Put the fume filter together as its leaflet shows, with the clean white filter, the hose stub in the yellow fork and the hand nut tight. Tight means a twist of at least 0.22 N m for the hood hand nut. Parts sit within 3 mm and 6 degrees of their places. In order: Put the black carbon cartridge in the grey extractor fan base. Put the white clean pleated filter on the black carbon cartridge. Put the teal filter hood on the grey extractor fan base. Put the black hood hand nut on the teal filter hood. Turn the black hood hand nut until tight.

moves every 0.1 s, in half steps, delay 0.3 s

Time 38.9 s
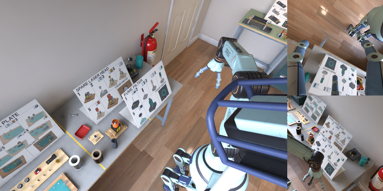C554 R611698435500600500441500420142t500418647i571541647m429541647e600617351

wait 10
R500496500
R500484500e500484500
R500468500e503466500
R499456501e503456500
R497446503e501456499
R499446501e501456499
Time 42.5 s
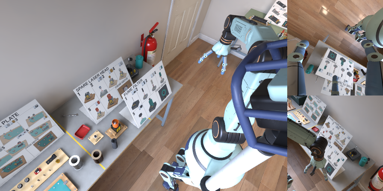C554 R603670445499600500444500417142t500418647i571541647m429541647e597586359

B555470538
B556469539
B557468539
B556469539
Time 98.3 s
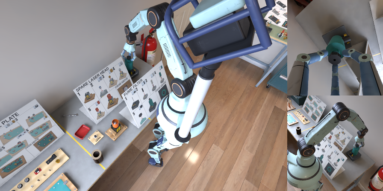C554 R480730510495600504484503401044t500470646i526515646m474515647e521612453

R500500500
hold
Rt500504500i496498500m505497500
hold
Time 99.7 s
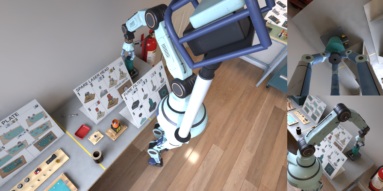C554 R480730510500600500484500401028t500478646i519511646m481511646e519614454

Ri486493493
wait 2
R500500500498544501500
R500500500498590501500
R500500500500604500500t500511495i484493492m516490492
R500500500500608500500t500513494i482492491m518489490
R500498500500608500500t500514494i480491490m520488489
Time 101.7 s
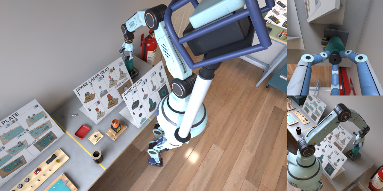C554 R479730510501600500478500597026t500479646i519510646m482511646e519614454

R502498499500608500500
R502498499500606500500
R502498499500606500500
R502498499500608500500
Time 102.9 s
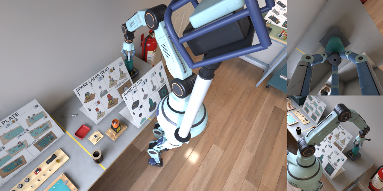C554 R480730510500600500578500437026t500479646i518511646m481510646e519614454

Rt500513494i481493490m519488489
Rt500511495i485494493m515491492
Rt500504499i495498498m505497498
Rt500499500i501500500m499500500
Rt500497500i503501500m497501500
Rt500495500i504502500m496502500
Rt500493500i505503500m494504500
Rt500495500
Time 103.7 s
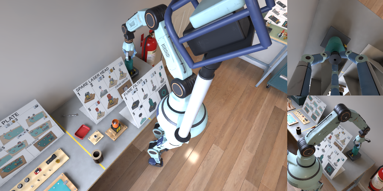C554 R480730510500600500575500434031t500477646i520512646m480511647e519614454

Rm497502500
hold
hold
R500502500500494500500t500500501
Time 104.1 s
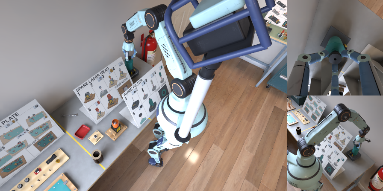C554 R479730510500600500575500434042t500471646i525514646m474515647e519614454

R500502500500458500500
R500500500500418500500
R500500500500400500500
R500500500500396500500
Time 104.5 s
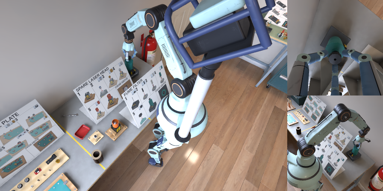C554 R479730510500600500584500445043t500471647i525515646m474515647e519614454

R500500500500398500500
R500500500500398500500
R500500500500398500500
R500500500500398500500
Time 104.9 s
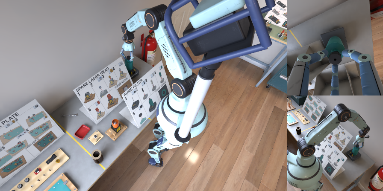C554 R479730510500600500598500518043t500471647i525515646m474515647e519614454

R501500502500396500500
R501500502500396500500
R500500500500396500500
R500500500500396500500
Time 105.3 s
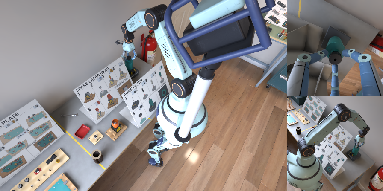C554 R480730510500600500557500582043t500471647i525515646m474515647e519614454

R500500500500396500500
R500500500500396500500
R500500500499398498500
R500500500499398498500
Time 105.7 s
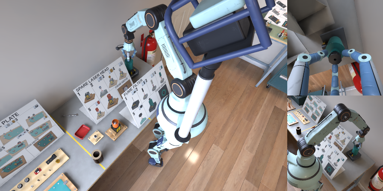C554 R480730510500600500482500598043t500471647i525515646m474515647e519614454

R500500500500398500500
R500500500500396500500
R500500500500396500500
R500500500500396500500
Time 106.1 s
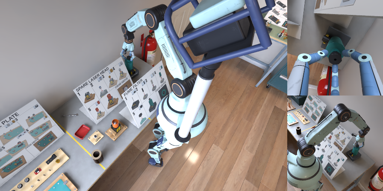C554 R480730510500600500418500558043t500471647i525515646m474515647e519614454

R500500500500398500500
R500500500500398500500
R500500500500398500500
R500500500502398499500
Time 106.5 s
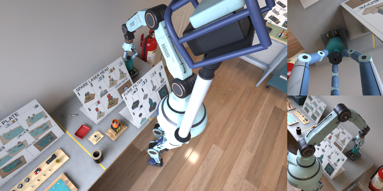C554 R480730510500600500404500473043t500471647i525515646m474515647e519614454

R500500500502396499500
R499500498500396500500t500506500i496498500m504498500
R500500500500398500500
R500500500500404500500t500506500i496498500m504498500
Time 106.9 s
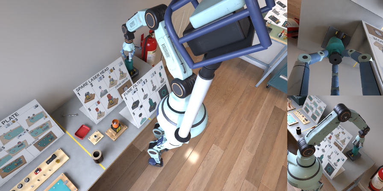C554 R480730510500600500442500419043t500471647i525515646m474515647e519614454

R500500500500440500500t500506500i496498500m504498500
R500500500500478500500t500506500i496498500m504498500
Rt500501499i496498500m504498500
Rt500500499i500499500m502499500
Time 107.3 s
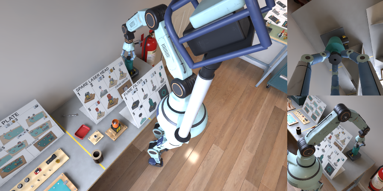C554 R480730510500600500502500400032t500477647i521512646m478512647e519614454

R499500498500508500500t500509496i492495496m508495496
R500500500500544500500t500516494i485491492m516491492
R500500500500582500500t500521491i478488488m521488488
R500498500500600500500m520487488
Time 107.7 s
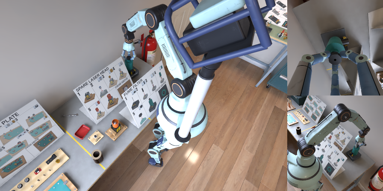C554 R480730510500600500502500400029t500478647i520511647m480511647e519614454

R499498498500602500500
R499498498500604500500
R499498498500606500500m519486488
R500498500500606500500
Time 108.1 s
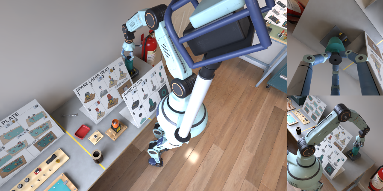C554 R480730510500600500438500422026t500480646i519510646m482512646e519614454

R498498501500604500500
R498498501500604500500
R498498501501602502500
R498498501501604502500i478490488m519486488
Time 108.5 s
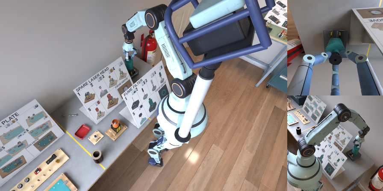C554 R480730510501600500400501499026t500480647i519510646m482512646e519614454

R501498502500604500500
R501498502500604500500
R499498503501606502500
R501498502501602502500
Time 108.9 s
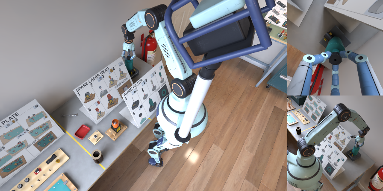C554 R480730510501600500421500562026t500480647i519511646m481512646e519614454

R501498502500602500500
R501498502500604500500
R501498502501606502500
R503498501501604502500
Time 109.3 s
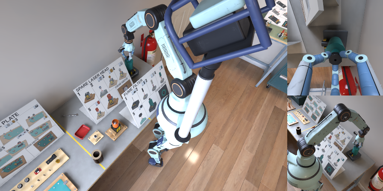C554 R479731510501600500488500599026t500480647i519511646m481511646e519614454

R503498501500604500500
R503498501500602500500
R503498501500602500500
R503498501500604500500
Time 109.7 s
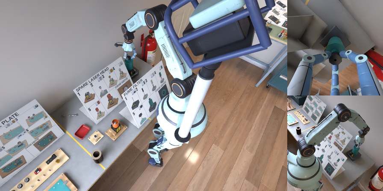C554 R479731510500600500562500578026t500480647i519511646m481511646e519614454

R503498501500604500500i478490488m519485488
R502498499500604500500
R504498498500606500500
R502498499500604500500
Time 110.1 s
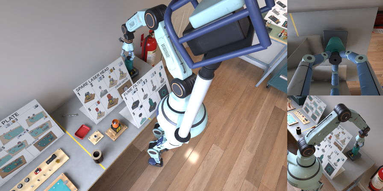C554 R479731510500600500600500502026t500480647i519511646m481511646e519614455

R502498499500598500500
R501496497500562500500
hold
R501498497
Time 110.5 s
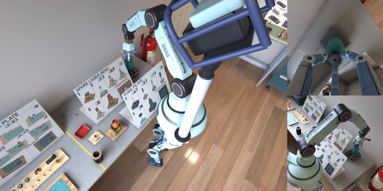C554 R480731510499600500576500435026t500480647i518511646m481511646e519614455

hold
Rt500514494i484492492m515489492
Rt500505498i494497498m505496498
Rt500499500i501501500m499501500
Rt500497500i503502500m497502500
Rt500496500i504503500m496502500
Rt500492499i507504500m494504500
Rt500492499i505502500m496503500
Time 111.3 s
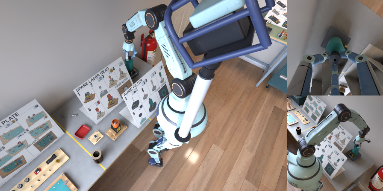C554 R480730510500600500574500433030t500478647i520512647m479511647e519614454

Rt500495499i503501500
Rt500499500
hold
R500500500500494500500
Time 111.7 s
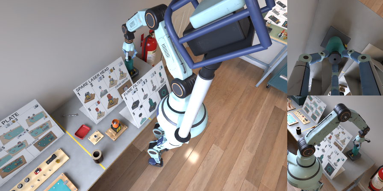C554 R480730510500600500574500433044t500469646i526515646m474515646e519614454

R500500500500458500500t500501500
R500500500500418500500
R500500500500398500500
R500500500500396500500
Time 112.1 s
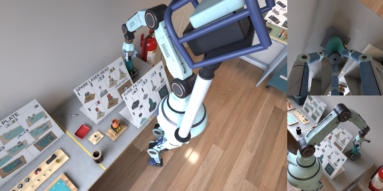C554 R480730510500600500578500437044t500470646i526515646m474515646e519614454

R500500500500396500500
R500500500500396500500
R500500500500398500500
R498500501500396500500
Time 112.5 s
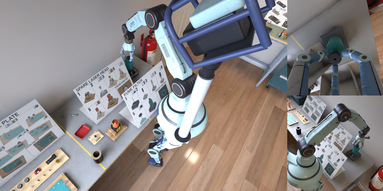C554 R480730510500600500599500517043t500471646i526515646m474515646e519614454

R498500501500396500500
R500500500500398500500
R500500500500398500500
R500500500500398500500
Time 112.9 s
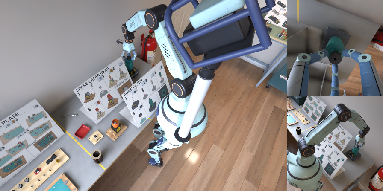C554 R479730510500600500558500581043t500471646i526515646m474515646e519614454

R500500500500396500500
R500500500500396500500
R501500502500396500500
R501500502500396500500
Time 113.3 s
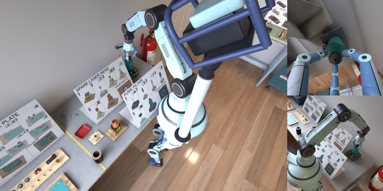C554 R480730510500600500494500600043t500471646i526515646m474515646e519614454

R500500500500396500500
R499500498500398500500
R500500500500396500500
R500500500502398499500
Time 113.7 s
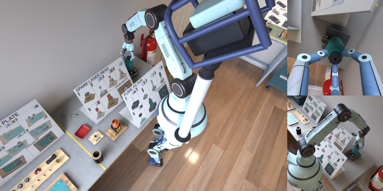C554 R480730510500600500425500566043t500471646i526515646m474515646e519614454

R500500500502396499500
R500500500500396500500
R500500500499396498500
R500500500499396498500
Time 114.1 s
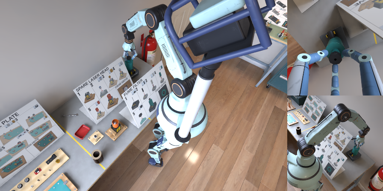C554 R480730510500600501400500495043t500471646i526515646m474515646e519614454

R500500500500396500500
R500500500500396500500t500505500i496498500m504498500
R500500500500396500500
R500500500500404500500i496498500m504498500
